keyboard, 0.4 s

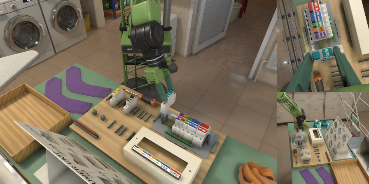R 102 533 583, 33 91 -25, -60 0 -80, 43. Base. Camera 720, -2 66 75, 100 3 0

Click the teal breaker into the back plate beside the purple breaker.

> d25 f58 s12 x9
